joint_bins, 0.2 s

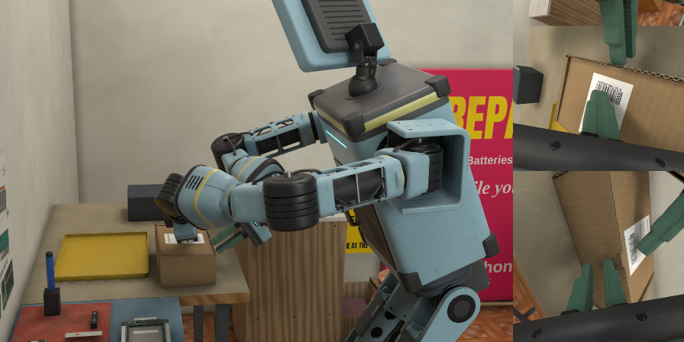R joints 95 11 -102 122 15 -107 16, 441 5 53, 82 1 -58, 58 1 82, 14. L joints 111 30 -99 85 -48 56 34, 508 16 92, -21 -69 -69, -1 71 -71, 0. Torso joints 435. Base. Camera 639 1555 693, -18 -94 -28, -98 18 2

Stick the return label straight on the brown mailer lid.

128 128 128 128 128 128 128 33 129 134 126 144 124 120 136 0 128 128 128 128
